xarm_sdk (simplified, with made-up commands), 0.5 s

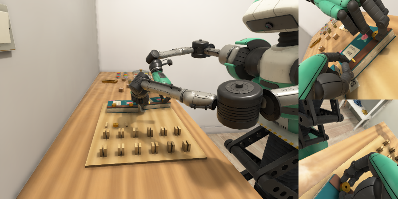R 447 -264 51, 1 1 -100, -42 91 0, 15, tips 15 31 124, 24 61 125, 5 62 125, -10 43 56, -22 41 51. L 559 -204 23, -3 -26 -96, 8 96 -26, 0, tips 33 -78 95, 28 -109 121, 5 -40 64, -10 -37 58, -22 -38 54. Base. Camera 626 559 330, -12 -94 -32, -99 11 3
right.set_servo_cartesian([447.4, -264.1, 51.0, -180.0, 0.8, -155.4])
right.set_gripper_position(132)
right.move_thumb(14.9, 31.4, 124.0)
right.move_index(24.2, 60.6, 125.0)
right.move_middle(5.5, 62.0, 125.1)
right.move_ring(-10.2, 43.2, 56.0)
right.move_little(-21.9, 41.3, 51.0)
left.set_servo_cartesian([558.8, -204.3, 22.9, -164.7, -0.2, 175.3])
left.set_gripper_position(0)
left.move_thumb(32.9, -78.2, 94.7)
left.move_index(28.4, -109.0, 121.3)
left.move_middle(5.3, -40.2, 64.2)
left.move_ring(-10.1, -37.4, 58.4)
left.move_little(-22.1, -37.9, 54.3)
base.move(0.0, 0.0, 0.0)

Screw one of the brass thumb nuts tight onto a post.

right.set_servo_cartesian([448.2, -264.9, 50.8, -180.0, 0.8, -155.6])
right.set_gripper_position(254)
right.move_thumb(15.0, 24.5, 124.0)
right.move_index(24.2, 68.1, 125.1)
right.move_middle(5.5, 69.3, 125.1)
right.move_ring(-10.2, 41.7, 59.0)
right.move_little(-21.9, 40.8, 53.5)
left.set_servo_cartesian([559.8, -202.4, 15.6, -166.3, -0.1, 175.3])
left.move_thumb(33.6, -78.0, 94.8)
left.move_index(28.0, -100.1, 124.8)
left.move_middle(5.3, -40.1, 64.4)
left.move_ring(-10.1, -37.6, 58.2)
left.move_little(-21.9, -37.9, 54.3)
base.move(0.0, 0.1, 0.0)
